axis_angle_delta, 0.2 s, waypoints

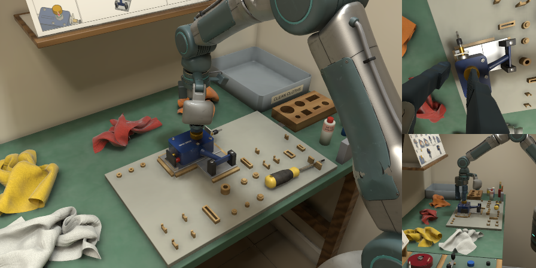R 627 -95 104, 0 0 -100, -80 60 0, 39. Base. Camera 13 436 695, 59 -53 -60, -66 -75 0

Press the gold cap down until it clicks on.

position: -0.1 0.1 -0.8; rotation: 0.60 0.80 -0.05 0.5
base: 0.0 0.0 0.0
